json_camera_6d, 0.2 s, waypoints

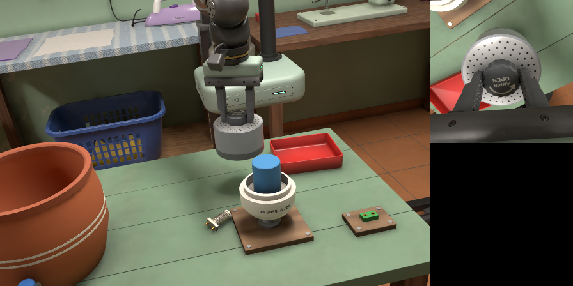R 47 -57 897, 10 88 47, -96 -4 28, 45. Camera 551, -10 -88 -47
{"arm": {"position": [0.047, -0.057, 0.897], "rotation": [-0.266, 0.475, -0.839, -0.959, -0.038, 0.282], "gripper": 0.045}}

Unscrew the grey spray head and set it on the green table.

{"arm": {"position": [0.046, -0.020, 0.942], "rotation": [-0.364, 0.475, -0.801, -0.926, -0.092, 0.366], "gripper": 0.026}}
